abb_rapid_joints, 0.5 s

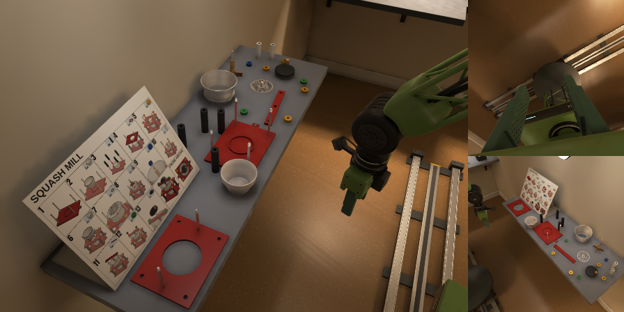R joints 5 4 142 -1 35 3, 447 -37 169, -1 -1 -100, -11 -99 2, 51. Torso joints 549. Base. Camera 372 543 855, 40 -57 -72, -81 -58 1
MoveAbsJ [5.0,3.8,141.8,-1.5,34.9,2.5], vmax, fine, tool0;
g_MoveTo 51.2;
Set_torso [549.0];
Set_base [0.0,0.0,0.0];

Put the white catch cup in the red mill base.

MoveAbsJ [1.1,12.4,131.2,-4.8,36.5,7.5], vmax, fine, tool0;
g_MoveTo 24.2;
Set_base [0.1,0.1,0.0];
